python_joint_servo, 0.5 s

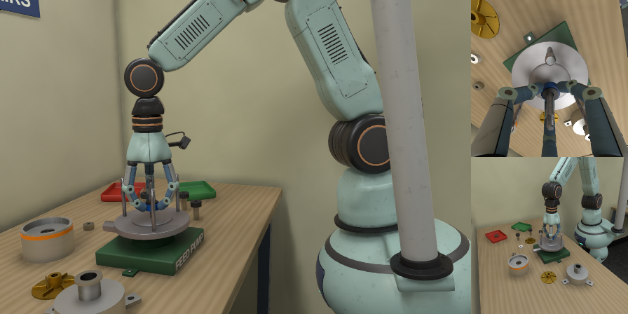R joints -21 10 113 -5 47 -95, 380 150 110, 0 0 -100, -50 87 0, 24, tips 0 -18 146, 18 11 146, -18 10 146. Torso joints 165. Base. Camera 26 799 356, 25 -95 -20, -97 -26 0
arm.servo_j([-0.372, 0.173, 1.964, -0.096, 0.829, -1.663])
arm.gripper.move(0.024)
arm.move_thumb(0.000, -0.018, 0.146)
arm.move_index(0.018, 0.011, 0.146)
arm.move_middle(-0.018, 0.010, 0.146)
torso.move(0.165)
base.move(0.000, 0.000, 0.000)

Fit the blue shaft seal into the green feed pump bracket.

arm.servo_j([-0.373, 0.175, 1.968, -0.095, 0.825, -1.663])
arm.gripper.move(0.030)
arm.move_thumb(0.000, -0.022, 0.146)
arm.move_index(0.020, 0.013, 0.146)
arm.move_middle(-0.020, 0.011, 0.146)
